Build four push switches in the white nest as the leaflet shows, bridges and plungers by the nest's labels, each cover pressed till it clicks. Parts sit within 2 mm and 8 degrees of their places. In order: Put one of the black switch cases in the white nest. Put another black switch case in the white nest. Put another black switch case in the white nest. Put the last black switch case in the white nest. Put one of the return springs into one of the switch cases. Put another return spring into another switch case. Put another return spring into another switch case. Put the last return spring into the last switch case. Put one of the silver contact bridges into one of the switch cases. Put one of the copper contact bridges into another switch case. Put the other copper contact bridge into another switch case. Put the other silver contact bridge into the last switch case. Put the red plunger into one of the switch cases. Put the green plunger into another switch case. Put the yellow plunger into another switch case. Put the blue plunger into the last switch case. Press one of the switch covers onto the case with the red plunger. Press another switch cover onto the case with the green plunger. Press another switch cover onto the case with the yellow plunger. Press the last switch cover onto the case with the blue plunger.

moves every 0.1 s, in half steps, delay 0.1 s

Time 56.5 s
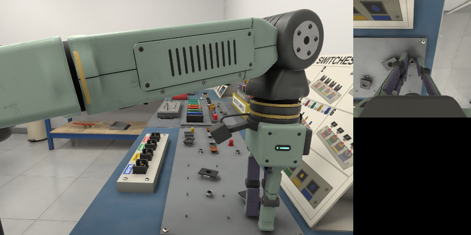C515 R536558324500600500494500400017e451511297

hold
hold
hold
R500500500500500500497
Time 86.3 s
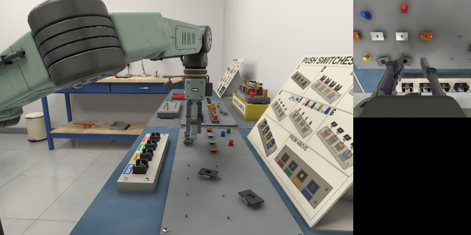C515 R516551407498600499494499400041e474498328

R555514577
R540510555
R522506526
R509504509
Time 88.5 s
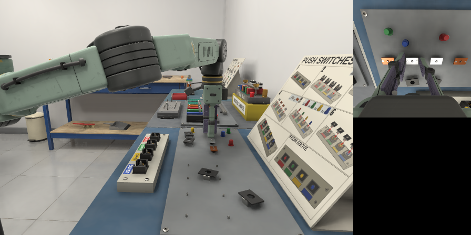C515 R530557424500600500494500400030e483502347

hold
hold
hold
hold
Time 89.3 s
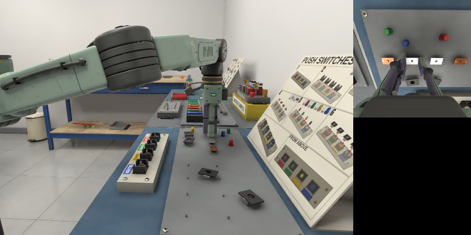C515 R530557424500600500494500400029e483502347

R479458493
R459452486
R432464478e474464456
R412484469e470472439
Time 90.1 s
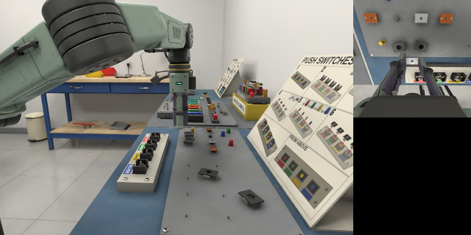C515 R502548415501600500494500400029e474493331

R419508473
R443508479
R469506490
R488502498
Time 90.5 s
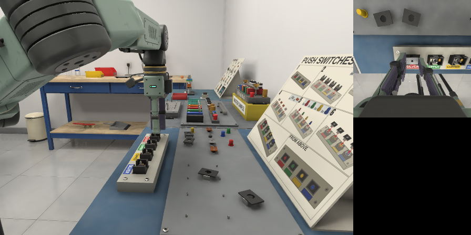C515 R487550410500600500494500400029e468493322

R497500501
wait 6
R500502500
R500506500
R498508499
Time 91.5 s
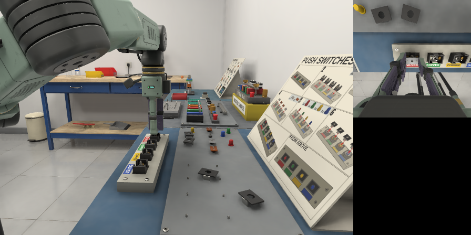C515 R486550410500600500494500400029e468493321

R498508499
hold
R500502500
hold
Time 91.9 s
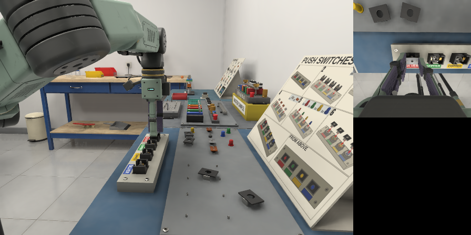C515 R486551410500600500494500400029e468493321

hold
R500500500500500500515
R500500500500500500508
hold
hold
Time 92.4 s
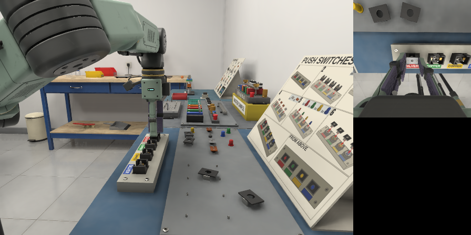C515 R486551410500600500494500400033e468493321

hold
hold
R500496500
R500492500
R502490501
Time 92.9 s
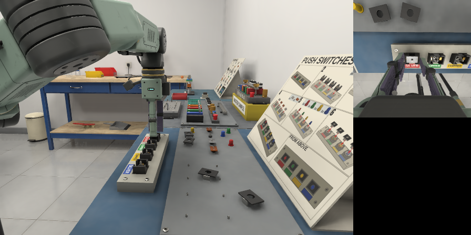C515 R486551410500600500494500400037e468493321

R505490503500500500504
R522494514
R542498528
R569504548
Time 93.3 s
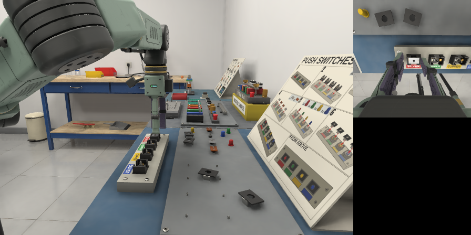C515 R489549412500600500494500400041e469493323

R592508561
R605514570
R612516574
R612518574
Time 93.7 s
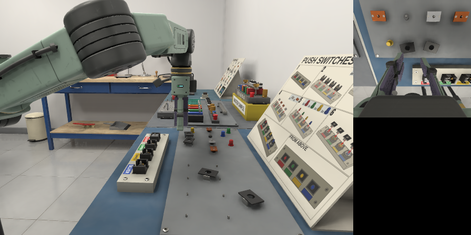C515 R508551424499600500494499400041e477495337

R604516568
R581514552
R558510539
R531506522
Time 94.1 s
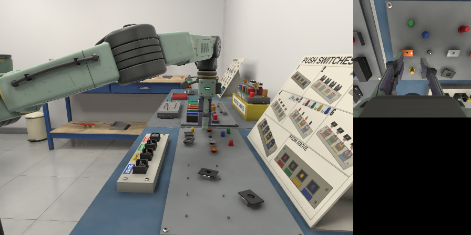C515 R528554437498600499494499400041e484500357

R514504508
R504502500
hold
hold
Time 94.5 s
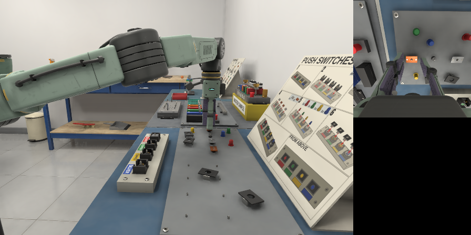C515 R531555439499600500494500400041e485502362

hold
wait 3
R500504500
R500506500
R502510501
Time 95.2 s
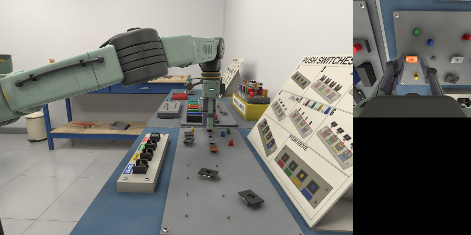C515 R531555439500600500494500400041e485502361

R502510501
R500508500
hold
R500502500
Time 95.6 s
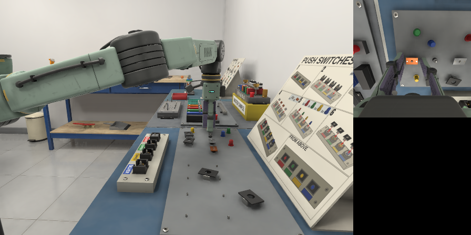C515 R531557439500600500494500400041e485503361

R499502502500500500476
hold
hold
hold
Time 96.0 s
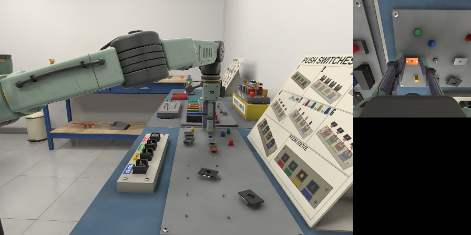C515 R531557439500600500494500400037e485503361

hold
hold
hold
hold
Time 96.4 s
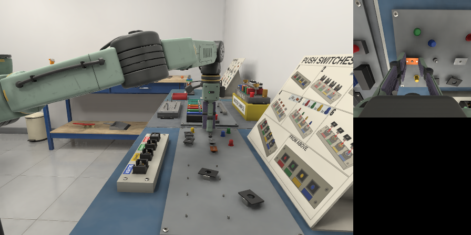C515 R531557439500600500494500400029e485503361

hold
hold
R499488497
R496474495
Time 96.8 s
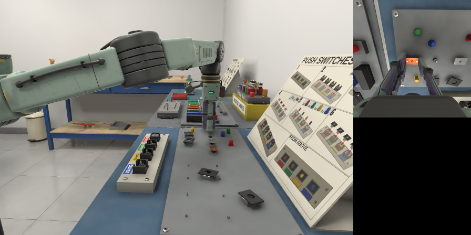C515 R531557439500600500494500400029e485503361

R485458482
R467452465
R444464444
R425484426e470474405
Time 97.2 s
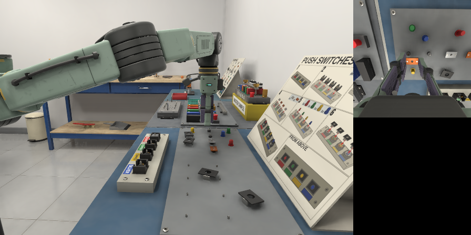C515 R527550435500600500494500400029e484498357

R414498413e460478391
R409502408
R408504407
R410506411
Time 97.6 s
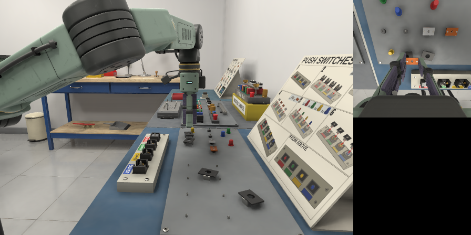C515 R510548418501600500494500400029e475494335

R412506412498502503500
R416506416
R433506435
R451506452
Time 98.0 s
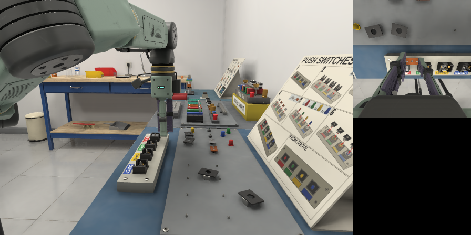C515 R492549400501600500493500400029e463493315

R475502475
R490500490
R498500499
hold
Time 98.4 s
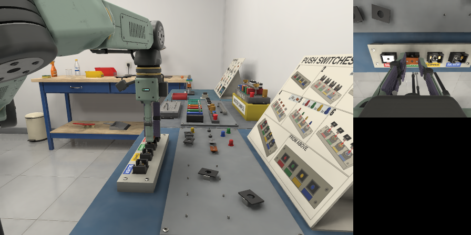C515 R485550394500600500493500400029e457494308

hold
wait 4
R500504500
R502506501
R502508501
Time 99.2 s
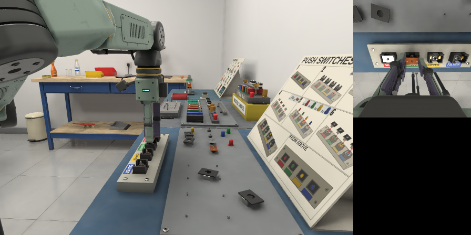C515 R485550394500600500493500400029e458494308

R501506498
R501504498
R500502500
hold
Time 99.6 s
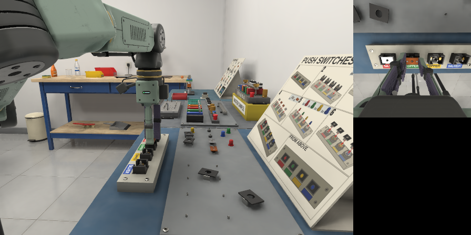C515 R485551394500600500493500400029e458495308

hold
hold
R500500500500500500515
R500500500500500500508
hold
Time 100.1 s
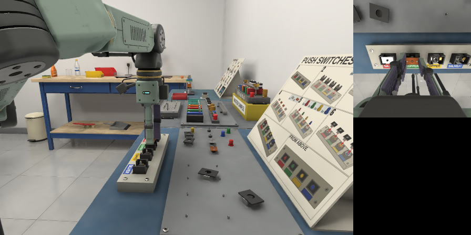C515 R485551394500600500493500400031e458495308

hold
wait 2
R500496500
R500494500
R501490498
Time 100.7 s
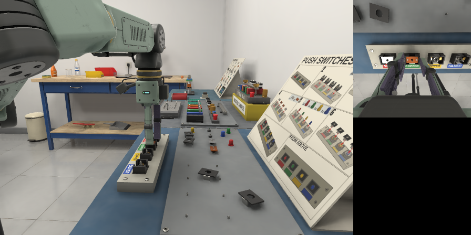C515 R485551394500600500493500400037e458495308

R507488499500500500504
R528492500
R554498503
R591506501
